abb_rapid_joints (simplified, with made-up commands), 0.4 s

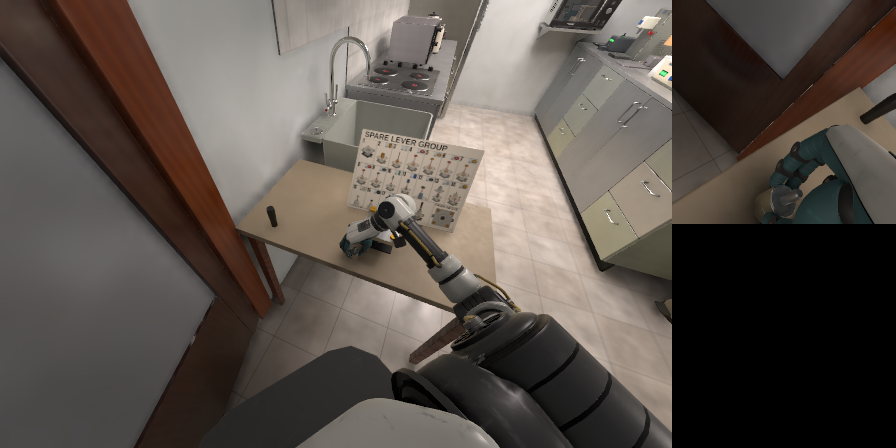R joints 8 40 103 73 -82 -54, 424 -316 31, 1 3 -100, 43 90 3, 21, tips 15 29 124, 24 64 125, 6 67 125, -10 40 63, -21 39 57. Torso joints 320. Base. Head -29 46. Camera 88 -44 657, 57 -33 -75, -48 -88 2
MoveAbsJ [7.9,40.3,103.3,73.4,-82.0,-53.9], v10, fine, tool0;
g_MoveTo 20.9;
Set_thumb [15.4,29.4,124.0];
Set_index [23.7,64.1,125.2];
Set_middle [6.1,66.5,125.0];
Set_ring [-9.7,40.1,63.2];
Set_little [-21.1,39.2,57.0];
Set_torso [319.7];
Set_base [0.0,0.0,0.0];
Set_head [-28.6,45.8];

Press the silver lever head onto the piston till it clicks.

MoveAbsJ [9.2,49.3,108.7,80.8,-81.2,-46.3], v150, fine, tool0;
g_MoveTo 5.9;
Set_thumb [17.4,50.8,117.0];
Set_index [21.8,52.1,121.3];
Set_middle [5.3,55.1,121.1];
Set_ring [-9.6,40.2,58.6];
Set_little [-20.8,39.6,53.9];
